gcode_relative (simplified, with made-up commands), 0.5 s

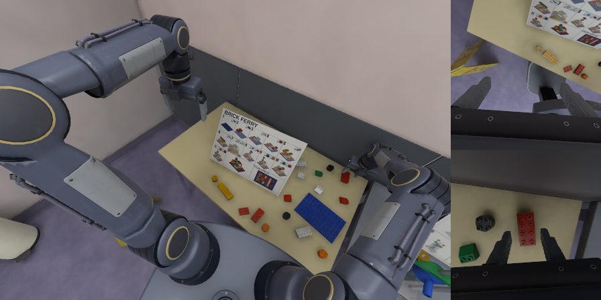R 659 -416 60, 19 -3 -98, -14 -99 0, 46. L 403 295 448, 0 0 -100, 0 -100 0, 110. Base. Camera 42 26 828, 55 21 -81, 35 -94 0

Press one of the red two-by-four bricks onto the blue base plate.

T1 G91 G1 X1.3 Y-0.6 Z-33.1 A0.1 B-0.2 C-0.2 S45.8
